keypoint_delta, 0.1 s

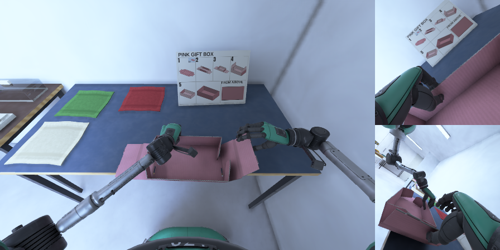R 220 445 305, -71 70 12, -69 -72 12, 65, tips 15 7 124, 21 87 125, 4 87 126, -13 88 121, -27 89 109. L -46 520 388, 4 94 34, -16 34 -92, 0, tips 15 -36 124, 22 -51 126, 5 -49 122, -12 -47 121, -28 -50 109. Base. Head 0 44. Camera 574, 0 74 67, 100 0 0

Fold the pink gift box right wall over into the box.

R476484514500500496504508489t499502499i500500500r500500500l500502499 L500504499500500501500500501t500486496i499510496m500504498r501504498l500500500 E501499
